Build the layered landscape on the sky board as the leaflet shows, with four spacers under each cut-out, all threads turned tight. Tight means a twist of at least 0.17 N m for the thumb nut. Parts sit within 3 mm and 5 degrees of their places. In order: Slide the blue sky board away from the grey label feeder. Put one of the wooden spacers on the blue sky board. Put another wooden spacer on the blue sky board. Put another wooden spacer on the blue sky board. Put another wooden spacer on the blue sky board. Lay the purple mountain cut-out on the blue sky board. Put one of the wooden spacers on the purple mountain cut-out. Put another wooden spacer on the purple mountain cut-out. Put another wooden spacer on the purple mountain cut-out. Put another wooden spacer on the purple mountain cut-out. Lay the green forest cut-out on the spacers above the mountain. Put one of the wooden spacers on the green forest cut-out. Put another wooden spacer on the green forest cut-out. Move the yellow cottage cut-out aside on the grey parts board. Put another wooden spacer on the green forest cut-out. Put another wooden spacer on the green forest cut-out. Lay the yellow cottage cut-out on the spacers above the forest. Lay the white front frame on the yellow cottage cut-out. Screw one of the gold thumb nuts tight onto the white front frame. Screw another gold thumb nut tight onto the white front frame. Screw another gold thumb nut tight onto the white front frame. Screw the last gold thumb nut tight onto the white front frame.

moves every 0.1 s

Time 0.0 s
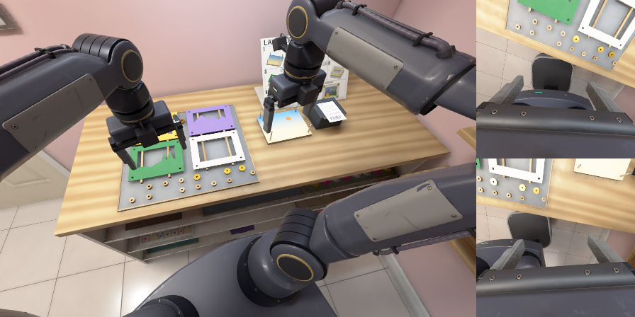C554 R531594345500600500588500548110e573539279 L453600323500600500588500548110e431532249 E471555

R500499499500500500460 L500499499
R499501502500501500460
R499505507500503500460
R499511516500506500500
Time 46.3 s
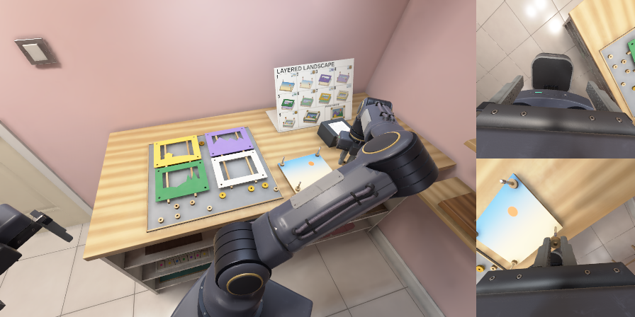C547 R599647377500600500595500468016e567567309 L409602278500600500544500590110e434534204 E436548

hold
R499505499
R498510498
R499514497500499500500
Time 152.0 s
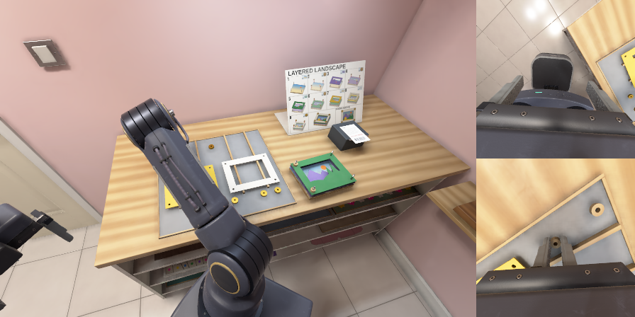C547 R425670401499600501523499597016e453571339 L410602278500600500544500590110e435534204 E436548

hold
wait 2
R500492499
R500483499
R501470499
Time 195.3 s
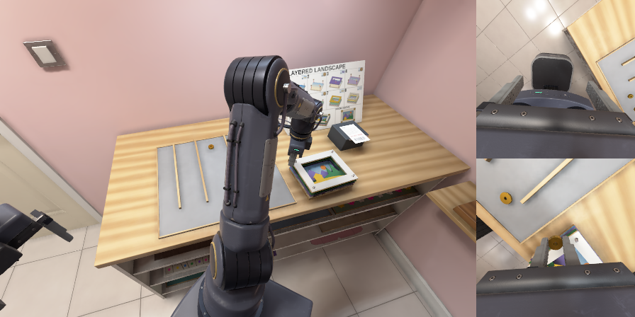C547 R551647381499600499525501597023e508545333 L409603278500600500544500590110e434534204 E436548

R518499522501486500500
R513499516501490500500
R508499509501494500500
R504499504
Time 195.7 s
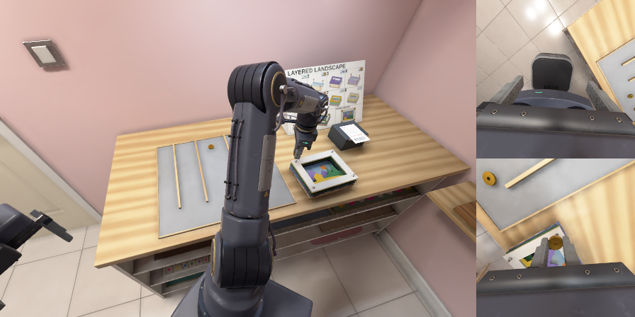C547 R557647389499600500510500600023e509551340 L409602278500600500544500590110e434534204 E436548

hold
hold
hold
R501504498
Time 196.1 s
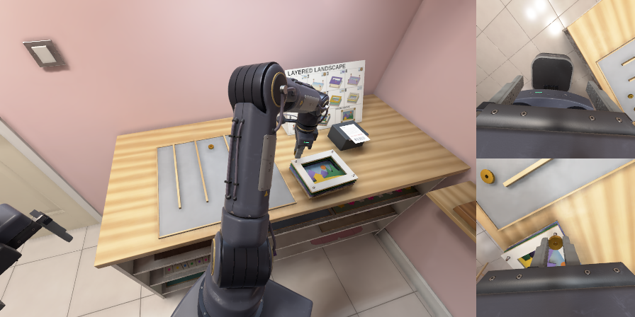C547 R557647389499600500509500600023e509551340 L409602278500600500544500590110e434534204 E436548

R502509497
R502513497
R502514498500500499500
R502512498
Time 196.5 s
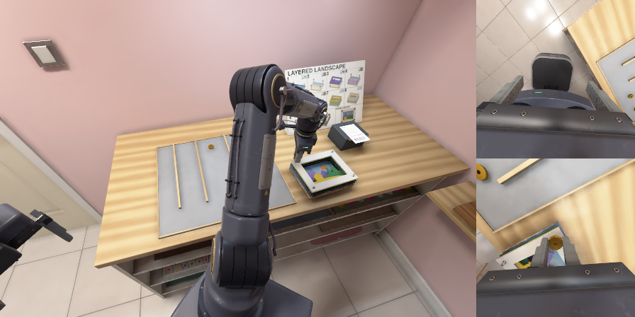C547 R558653389500600500509500600023e510553342 L409602278500600500544500590110e434534204 E436548

R501510498
R501507499
R500504499
R500502499
hold
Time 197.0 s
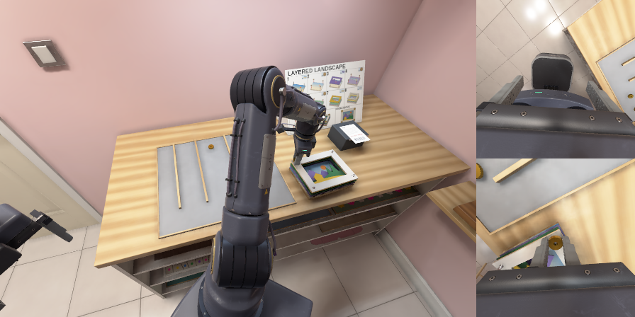C547 R558656389500600500509500600023e510555344 L409602278500600500544500590110e434534204 E436548

hold
R500501499500522500500
R500501499500545500500
R500501499500553500500e489508509
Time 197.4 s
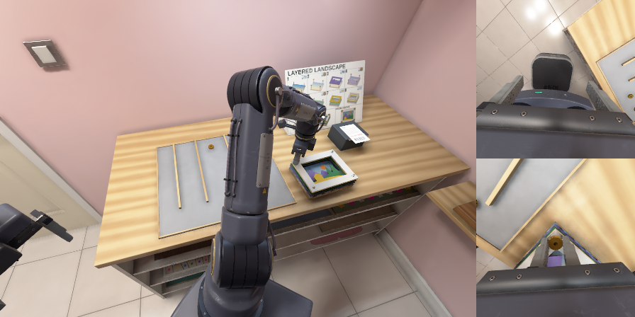C547 R558656389500600500549500587023e509555345 L409602278500600500544500590110e434534204 E436548

R500501499500552500500
R500501499500553500500
R500501499500553500500
R500501499500554500500e487510510
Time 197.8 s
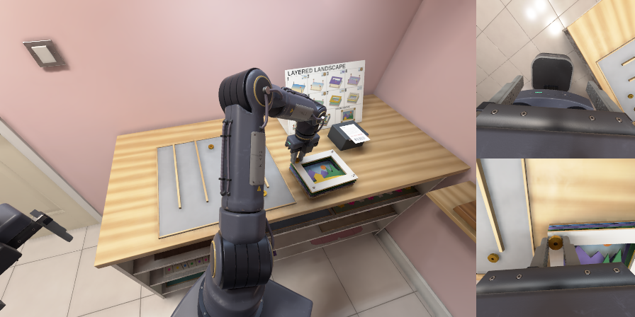C547 R558656389500600500597500526023e504558348 L409602278500600500544500590110e434534204 E436548

R500501499500554500500
R500501499500553500500
R500501499500553500500e488512509
R500501499500553500500
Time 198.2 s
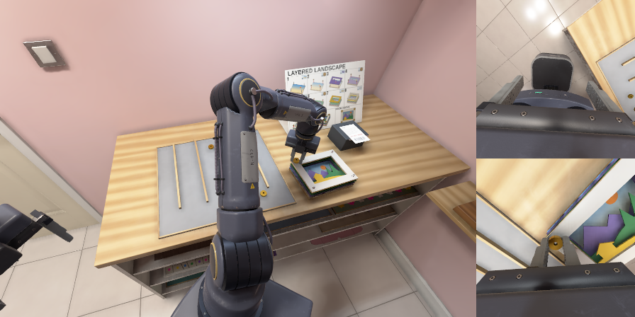C547 R558656389500600500586500448023e499563352 L409603278500600500544500590110e434534204 E436548

R500501499500554500500
R500501499500553500500e488514509
R500501499500553500500
R500501499500554500500
